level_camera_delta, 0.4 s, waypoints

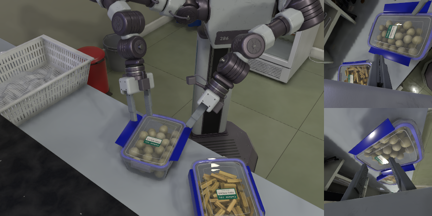R -66 716 803, 13 88 -46, 71 24 66, 57. L 77 694 730, -58 76 -31, 21 51 84, 0. Camera 863, 0 64 76, 100 0 0

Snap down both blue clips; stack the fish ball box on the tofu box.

R455503494477491509447 L487525493500485511500
